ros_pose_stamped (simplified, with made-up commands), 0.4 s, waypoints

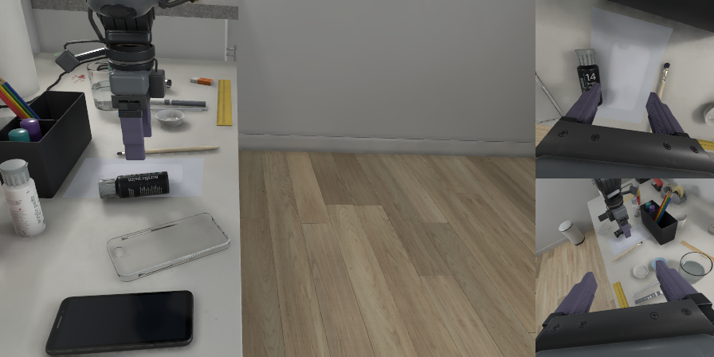R 446 -107 253, 14 84 -53, 96 -24 -12, 94. L 511 234 64, 0 0 -100, 5 -100 0, 73. Base. Camera 364 861 374, -9 -85 -51, -100 7 7
right_pose: {position: {x: 0.4463, y: -0.1068, z: 0.2529}, orientation: {x: -0.706, y: -0.517, z: -0.347, w: 0.338}}
right_gripper: {position: 0.0940}
left_pose: {position: {x: 0.5108, y: 0.2341, z: 0.0643}, orientation: {x: -1.000, y: -0.025, z: -0.002, w: 0.002}}
left_gripper: {position: 0.0730}
base: {forward: 0.0000, left: 0.0000, turn_left: 0.000}

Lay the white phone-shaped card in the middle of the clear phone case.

left_pose: {position: {x: 0.5170, y: 0.2346, z: 0.0513}, orientation: {x: -1.000, y: -0.025, z: -0.002, w: 0.002}}
base: {forward: -0.0002, left: 0.0001, turn_left: 0.000}
